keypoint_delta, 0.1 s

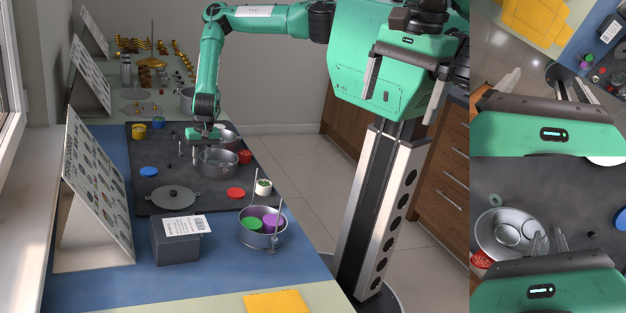R -47 701 1310, 0 100 0, -95 0 -31, 28. L 294 217 669, 0 100 0, -60 -1 80, 110. Base. Camera 1504, 5 46 89, 99 -10 0

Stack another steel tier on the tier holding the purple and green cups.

R500500500474500492527500509 L500500500 B500500500
